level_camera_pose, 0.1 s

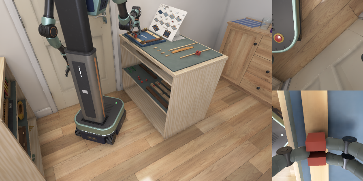R -3 622 1670, -2 100 0, 87 2 49, 19, tips 0 -19 129, 12 16 130, -12 16 130. L -615 931 1370, -6 100 1, -95 -6 30, 126, tips 0 75 145, 12 -74 147, -12 -74 147. Base. Camera 1480, 0 62 78, 100 0 0
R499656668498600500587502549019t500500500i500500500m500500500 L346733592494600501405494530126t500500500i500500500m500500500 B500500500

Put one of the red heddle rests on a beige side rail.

R499656667498600500587502549004t500507496i500495498m500494498
